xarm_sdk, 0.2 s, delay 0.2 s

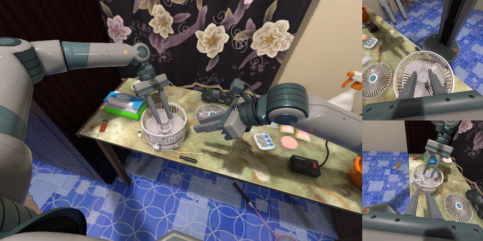R 485 69 194, 18 68 -71, 97 -25 0, 24. L 551 229 109, -35 -45 -82, -79 62 0, 39. Base. Head 17 48. Camera 129 24 616, 64 20 -75, 30 -95 0
right.set_servo_cartesian([485.0, 68.6, 194.2, 179.9, -44.7, 75.4])
right.set_gripper_position(160)
left.set_servo_cartesian([550.6, 229.0, 108.8, 180.0, -34.7, -128.1])
left.set_gripper_position(257)
base.move(0.0, 0.0, 0.0)
head.move(17.4, 48.1)

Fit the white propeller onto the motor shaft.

right.set_servo_cartesian([485.7, 68.7, 193.7, 180.0, -44.7, 75.3])
left.set_servo_cartesian([550.3, 228.5, 87.3, 180.0, -34.6, -128.1])
left.set_gripper_position(205)
base.move(0.1, 0.0, 0.0)
